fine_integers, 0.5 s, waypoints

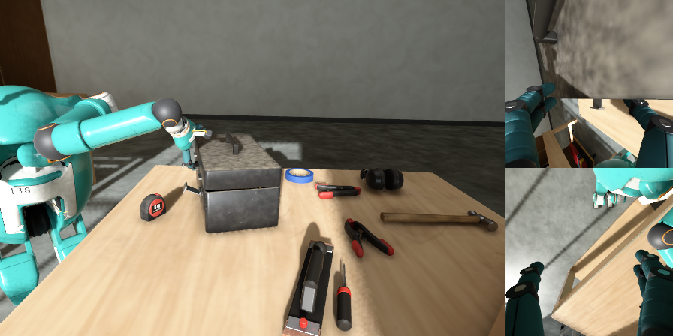R 304 -220 1318, 0 0 -100, 0 100 0, 126, tips 0 -75 146, 12 74 147, -12 74 147. L 404 395 1064, -43 65 -62, 34 -52 -78, 97, tips 0 59 146, 12 -55 147, -12 -55 147. Camera 1199 -139 1332, -67 66 -33, 70 72 2
30367,-22048,131797,22,31410,27,12610,0,-7490,14558,1151,7367,14672,-1152,7367,14673,40392,39515,106359,-21692,-6451,3222,9680,0,5862,14587,1152,-5529,14691,-1151,-5529,14673

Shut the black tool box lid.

30372,-22025,131795,22,31412,22,12610,0,-7487,14560,1151,7360,14675,-1152,7360,14675,40262,39645,105352,-21705,-6920,3382,9118,0,5256,14548,1151,-5567,14687,-1152,-5567,14669
